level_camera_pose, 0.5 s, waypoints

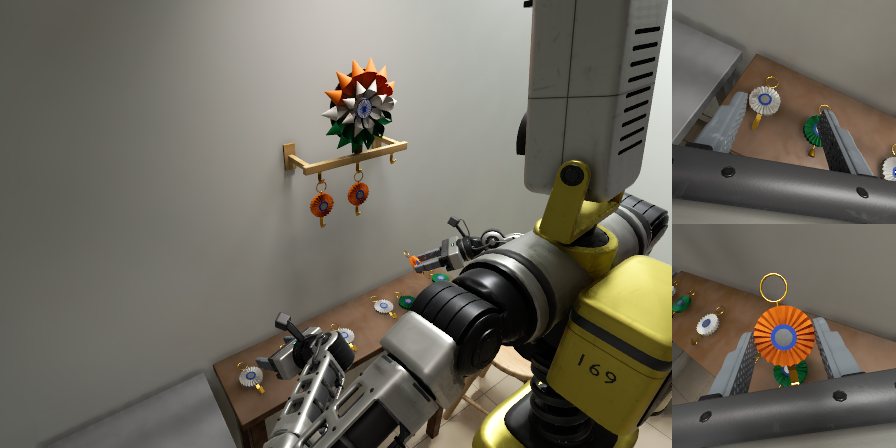R 236 665 917, -86 48 18, 26 12 96, 54. L -141 662 592, -62 57 54, 66 0 75, 68. Camera 801, -1 50 87, 100 1 0
R559666479414548518526512596054 L465665398438557554566500575068

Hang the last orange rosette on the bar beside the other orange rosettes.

R556641472400496508509497600050
